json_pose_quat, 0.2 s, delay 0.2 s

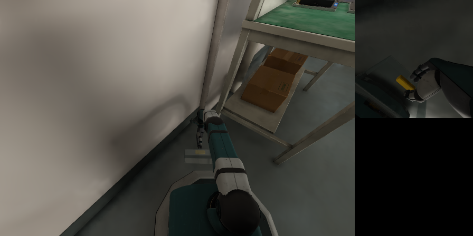R 485 6 96, -99 2 -12, 12 0 -99, 34, tips 15 22 125, 21 72 126, 4 71 125. Base. Head 0 50. Camera 17 173 972, 64 0 -77, 0 -100 0
{"arm": {"position": [0.485, 0.006, 0.096], "rotation": [0.475, -0.533, -0.524, 0.465], "gripper": 0.034, "thumb": [0.015, 0.022, 0.125], "index": [0.021, 0.072, 0.126], "middle": [0.004, 0.071, 0.125]}, "base": [0.000, 0.000, 0.000], "head": [0.001, 0.874]}

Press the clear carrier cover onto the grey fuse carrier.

{"arm": {"position": [0.481, 0.006, 0.076], "rotation": [0.477, -0.531, -0.522, 0.467]}, "head": [-0.001, 0.873]}
